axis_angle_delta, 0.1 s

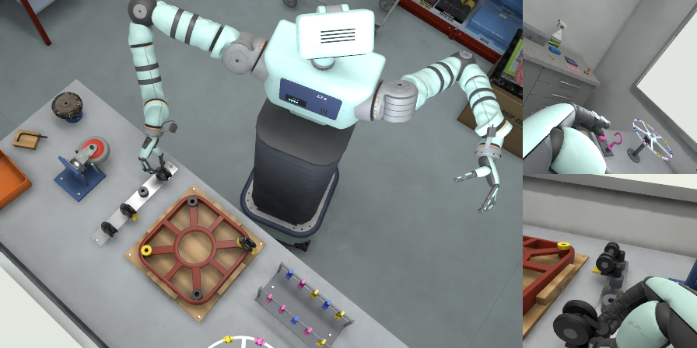R 400 -378 911, 27 52 -81, 89 -45 1, 13, tips 13 24 104, 18 50 105, 3 51 105. L 218 496 1186, 85 -50 -19, -48 -87 12, 81, tips 13 10 103, 18 -89 104, 3 -89 105. Base. Camera 858 117 2313, -38 -12 -92, -39 92 4

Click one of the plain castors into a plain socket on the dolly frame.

right position: 0.1 0.3 3.1; rotation: -0.59 -0.63 0.50 0.1; gripper: 0.0; thumb: 0.1 0.7 -0.2; index: -0.1 -0.6 -0.2; middle: 0.0 -0.3 -0.1
left position: 0.0 0.0 0.0
base: 0.0 0.0 0.0
